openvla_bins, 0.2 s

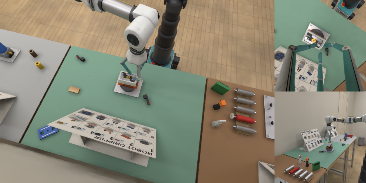R -11 -87 802, -6 37 93, 96 27 -5, 34, tips 0 -24 200, 20 11 200, -21 12 199. Base. Camera 875, 2 -39 -92

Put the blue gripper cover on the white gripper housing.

129 128 128 128 128 128 51 128 128 128 128 128 128 128 128 128 127 124 132
